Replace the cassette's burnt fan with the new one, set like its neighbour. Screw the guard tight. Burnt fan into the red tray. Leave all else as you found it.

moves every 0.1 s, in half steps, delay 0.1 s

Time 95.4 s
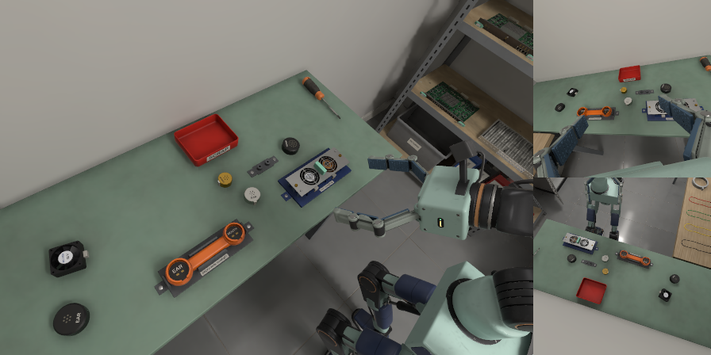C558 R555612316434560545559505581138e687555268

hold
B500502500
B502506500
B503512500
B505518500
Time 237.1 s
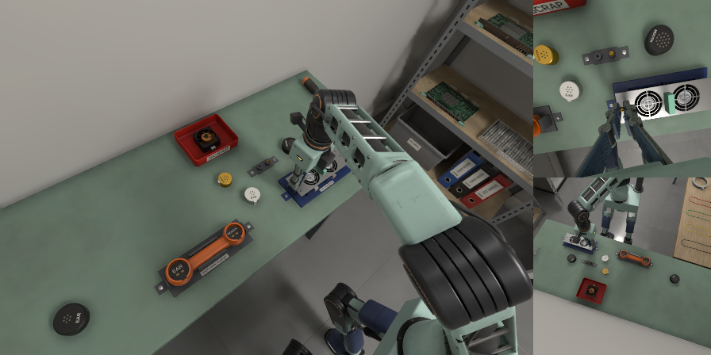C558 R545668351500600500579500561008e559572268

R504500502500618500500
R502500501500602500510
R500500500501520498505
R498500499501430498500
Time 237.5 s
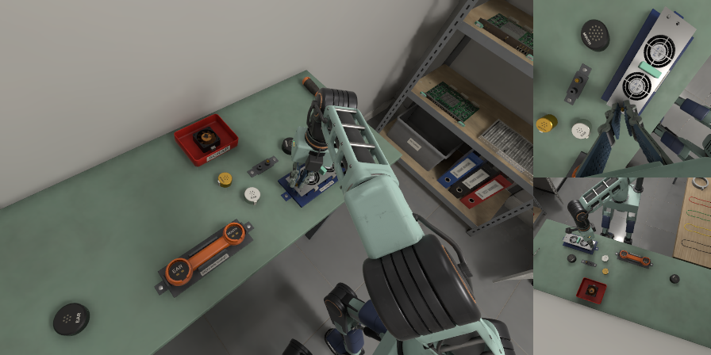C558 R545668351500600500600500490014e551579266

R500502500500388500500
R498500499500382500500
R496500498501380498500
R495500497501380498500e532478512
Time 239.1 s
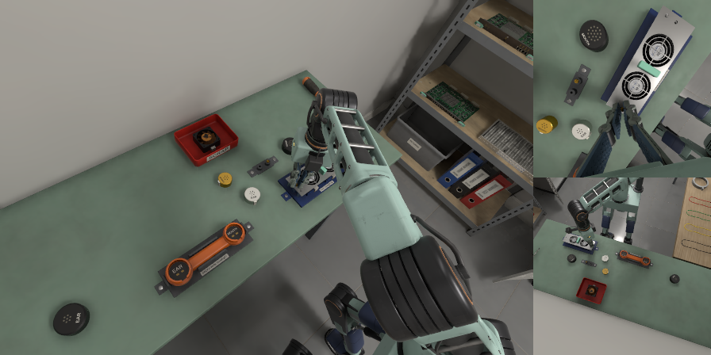C558 R546668351500600500599500484008e551579265

hold
hold
R497500501500450500510
R496500500500400500506
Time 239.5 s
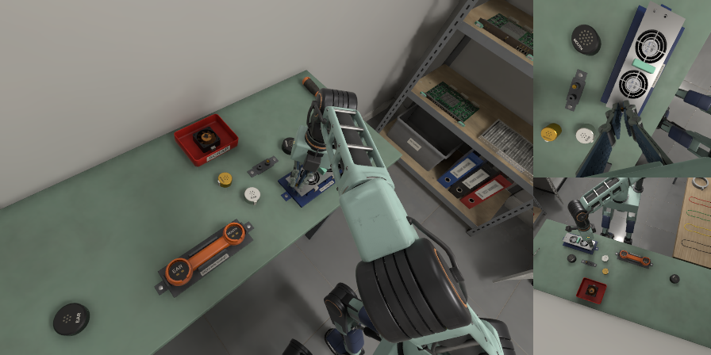C558 R546668351500600500598500483008e549580265

R496500500500380500500
R498502499501382498500
R498502499500380500500
R497502497500382500500
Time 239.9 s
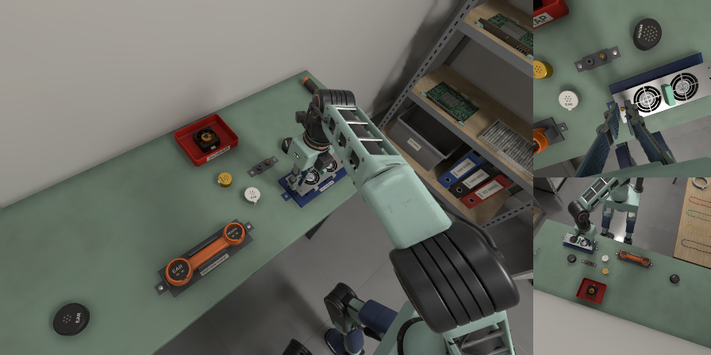C558 R545668351501600500576500565014e557573268

R499502497500380500500
R497502497500396500486
R500502500500482500500
R503502503500568500500e474518490
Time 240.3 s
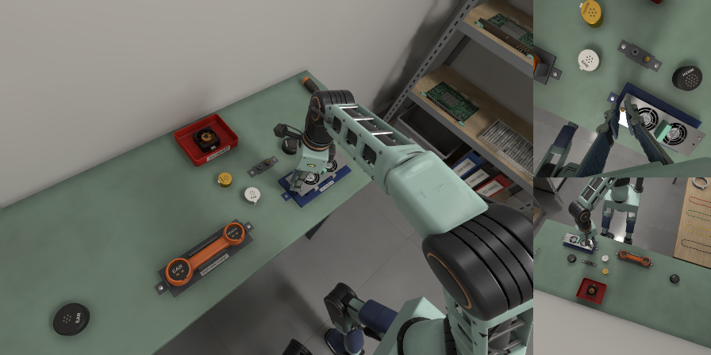C558 R544668350500600500510500599010e565568271

R503502503500612500500
R503500503500620500500
R504500502500622500500
R504500502500620500500
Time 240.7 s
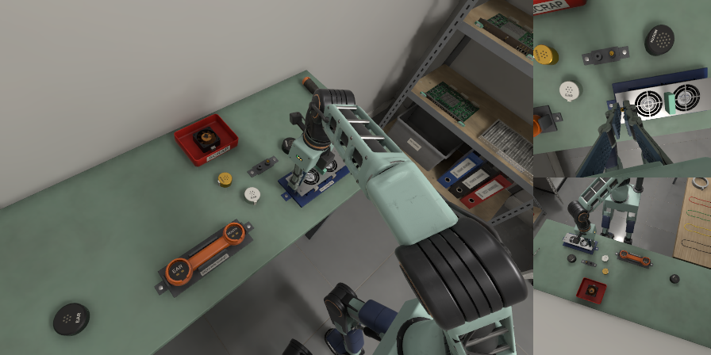C558 R545668351500600499579500561008e558572268

R504500500500618500500
R503500499500602500510
R500500500501520498505
R498500499501430498500
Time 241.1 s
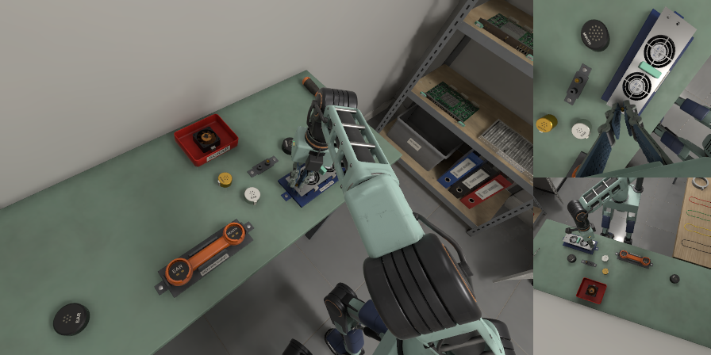C558 R545668351500600500600500490013e551578266

R498502499500390500500e531474510
R498502499500380500500
R496502498501380498500
R496502498500380500500
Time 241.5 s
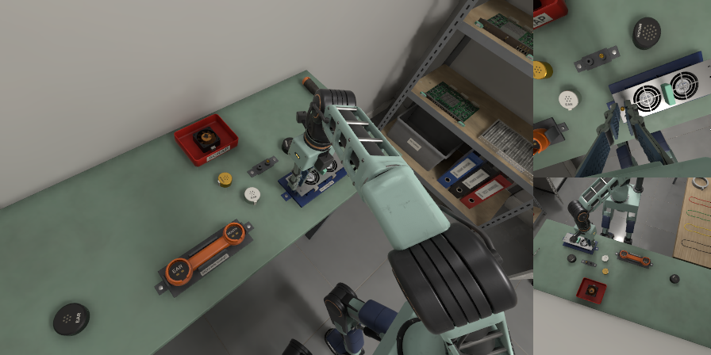C558 R545668351500600500576500565013e557574268

R496502498500380500500
R499502497500398500487
R500502500500480500500
R501502503500570500500
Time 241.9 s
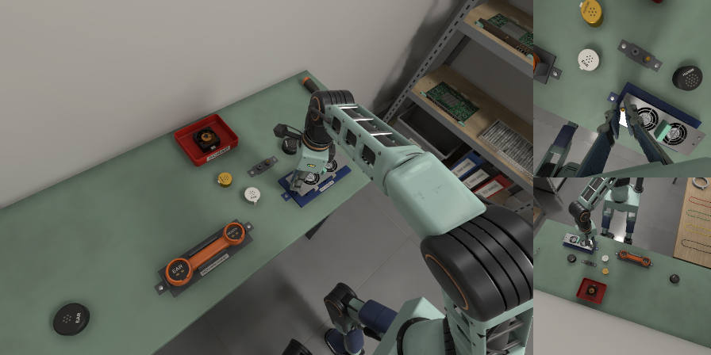C558 R544668350501600500511500599009e565568270

R503502503500612500500
R503502503500620500500
R504502502500620500500e457532484
R504500502500620500500
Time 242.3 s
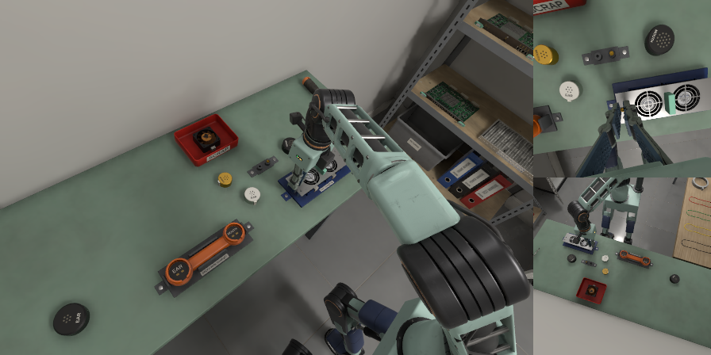C558 R545668351500600499578500562008e559572269

R504500500500622500500
R504500500500606500510
R500500500500522500505
R498500499501432498500
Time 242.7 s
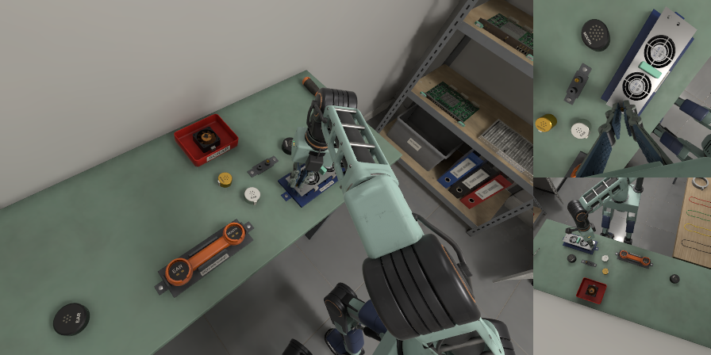C558 R545668351500600500600500491010e551579266

R498502499501388498500
R496502500500382500500
R496502500500382500500
R496502498500382500500
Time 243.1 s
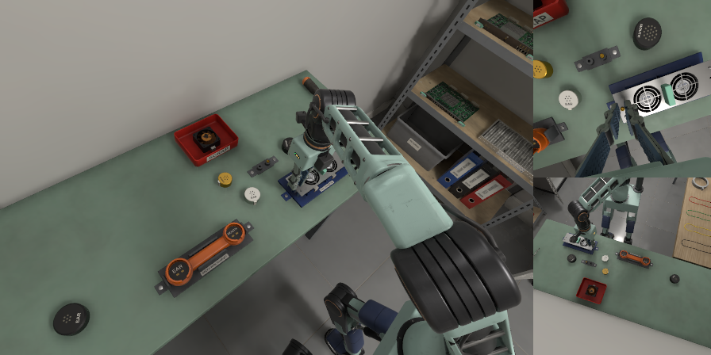C558 R545668351500600500576500565013e557573268

R497502497500382500500e530478512
R499502497500398500487
R500502500500480500500
R503502503500568500500
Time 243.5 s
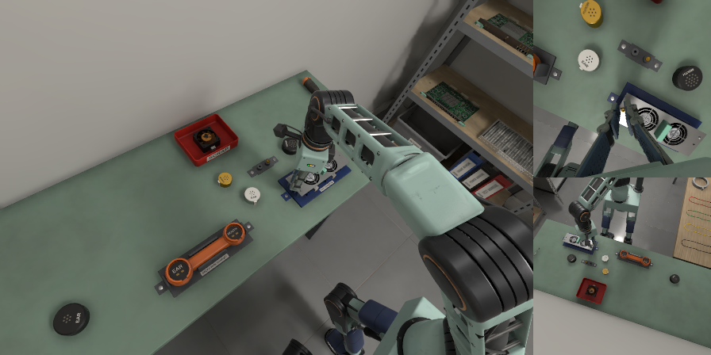C558 R544668350500600500510500599009e564568270

R503502503500612500500
R504502502500620500500
R504502502500622500500
R504502500500622500500
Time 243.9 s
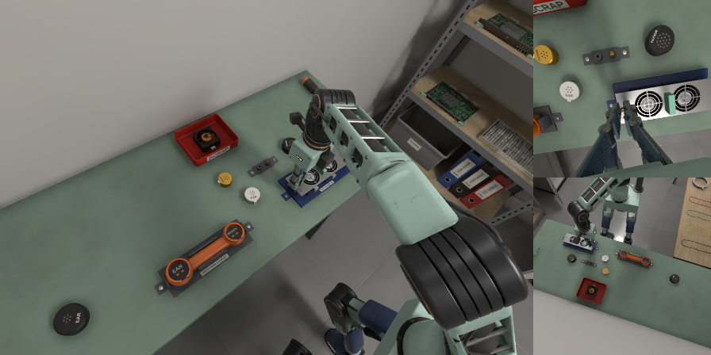C558 R545668351500600500578500562008e558572268

R504502500500622500500
R504502500500614500500
R503502499500570500500
R501500498500528500500
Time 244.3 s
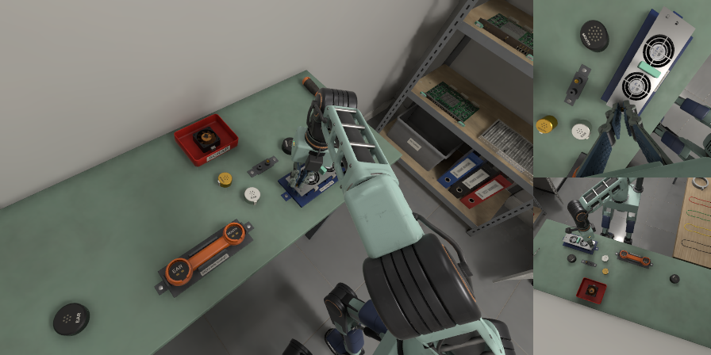C558 R546668351500600500599500485008e551578266

hold
hold
R498500499500450500510e509492504
R496500498498400499505
